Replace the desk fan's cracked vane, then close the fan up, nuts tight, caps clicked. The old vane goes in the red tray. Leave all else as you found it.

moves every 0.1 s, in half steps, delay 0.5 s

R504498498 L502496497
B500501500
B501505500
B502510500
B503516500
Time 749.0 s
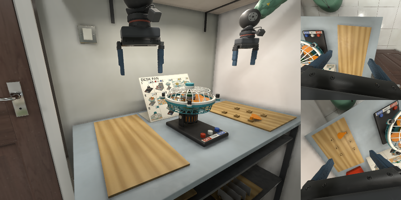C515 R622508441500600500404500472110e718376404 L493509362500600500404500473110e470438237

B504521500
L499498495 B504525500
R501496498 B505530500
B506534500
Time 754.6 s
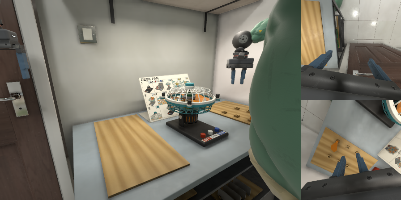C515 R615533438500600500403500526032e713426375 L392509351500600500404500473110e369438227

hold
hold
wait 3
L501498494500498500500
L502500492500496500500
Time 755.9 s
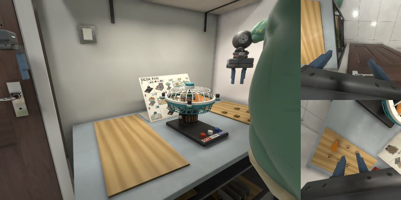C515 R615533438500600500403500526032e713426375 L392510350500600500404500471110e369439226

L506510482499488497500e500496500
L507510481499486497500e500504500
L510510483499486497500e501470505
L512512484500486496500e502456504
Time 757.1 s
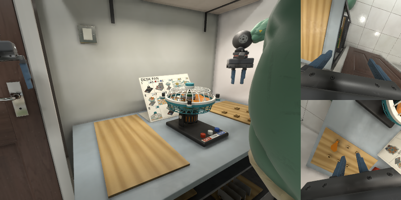C515 R615533438500600500403500526032e713427375 L397518345508600500417507445110e369445222

L540516502499484495500e501598514
L544516507499484495500e501596522
L546516508497484494500e502584529
L549514512497484494500e502578536
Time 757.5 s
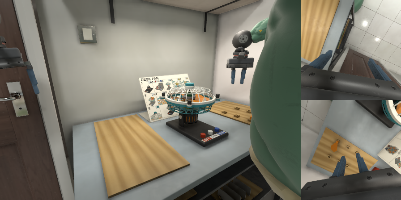C515 R615532438500600500403500526032e713426375 L402523345513599500425510434110e368455221

L552512514497484494500e504578537
L556512516497486494500e504572541
L556510519499486495500e505564547
L560506521498486496500e505560551
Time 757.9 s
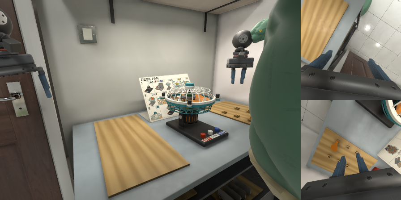C515 R615532438500600500403500526032e713426375 L411527347517599501434512426110e368468224

L561504519496488495500e506556554
L564502521495490497500e505552560
L563500523497490498500e505544563
L563496523498490499500e507538564
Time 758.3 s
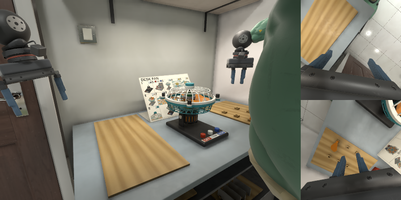C515 R615532438500600500403500526032e713426375 L422531351521598501444513418110e369480231

L564496521497490498500e508536567
L565494519496490500500e508532569
L565490519497492501500e511528573
L561488519497494501500e510520570
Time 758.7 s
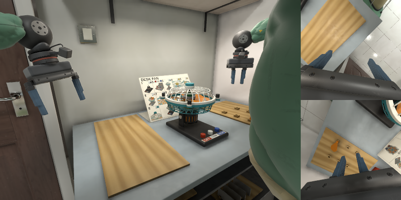C515 R615532438500600500403500526032e713426375 L434532355523597499450511414110e369486239

L559488518496492502500e509516572
L560488516498492503500e511512573
L557486514500494504500e512508571
L553484512500494504500e513502570
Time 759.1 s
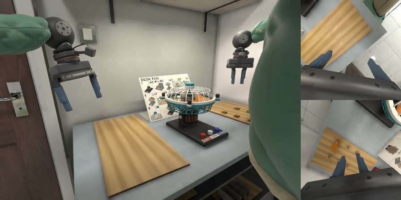C515 R615532438500600500403500526032e713426375 L449531361524597498457509410110e371493255

L552484509497494505500e511498569
L551486508499494506500e514498568
L548486509499496506500e514494568
L543486506499496506500e514490564
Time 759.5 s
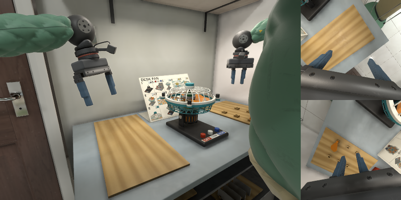C515 R615533438500600500403500526032e713426375 L462529365521598498462506408110e372494268

L541484505500494507500e513486561
L537486503500494507500e514486556
L534486501500496507500e513484554
L530486501500496507500e513484549
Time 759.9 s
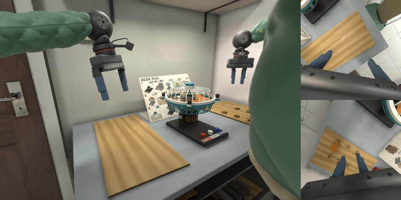C515 R616533438500600500403500526032e713426375 L471526367517598497465504406110e374493279

L527486502501496505500e514484545
L525488501501496505500e513484542
L522490499500496507500e513482542
L519490499500498507500e512482539
